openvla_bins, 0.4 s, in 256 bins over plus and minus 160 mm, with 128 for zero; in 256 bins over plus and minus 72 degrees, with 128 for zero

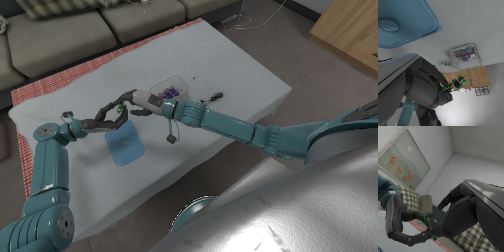R -204 -64 460, -82 10 56, -50 -59 -63, 22, tips 15 21 125, 15 73 126, 6 44 74. L -253 -73 513, 64 -77 -5, -61 -47 -64, 12, tips 15 -31 125, 21 -60 125, 4 -56 125. Camera 566, 0 -44 -90

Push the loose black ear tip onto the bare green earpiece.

128 129 127 128 129 128 58 128 128 128 128 128 128 128 128 128 128 129 129 127 128 127 0 128 128 128 128 128 128 128 128 128
